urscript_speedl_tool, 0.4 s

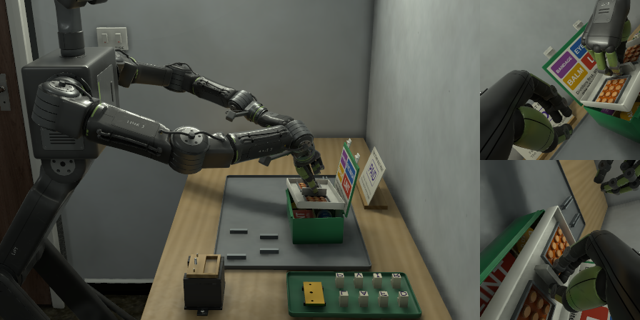R 195 656 1495, 41 91 -1, -8 5 100, 4, tips 15 37 124, 23 56 125, 6 56 124, -10 43 56, -22 42 51. L 141 602 1670, 41 87 -28, -72 49 49, 7, tips 15 -36 124, 24 -57 125, 6 -57 125, -10 -40 66, -21 -39 60. Base. Camera 778, -1 35 94, 100 2 0

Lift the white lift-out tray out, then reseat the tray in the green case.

speedl(in_tool([-0.001, -0.005, 0.000, 0.03, 0.01, 0.07]), a=5) # right
rq_move(255) # right
set_thumb([0.000, 0.000, 0.000]) # right
set_index([0.000, 0.000, 0.000]) # right
set_middle([0.000, 0.000, 0.000]) # right
set_ring([0.000, 0.000, 0.000]) # right
set_little([0.000, 0.000, 0.000]) # right
speedl(in_tool([0.000, 0.000, 0.000, 0.00, 0.00, 0.00]), a=5) # left
rq_move(238) # left
set_thumb([0.000, 0.000, 0.000]) # left
set_index([0.000, 0.000, 0.000]) # left
set_middle([0.000, 0.000, 0.000]) # left
set_ring([0.000, 0.000, 0.000]) # left
set_little([0.000, 0.000, 0.000]) # left
set_base([0.000, 0.000, 0.000])
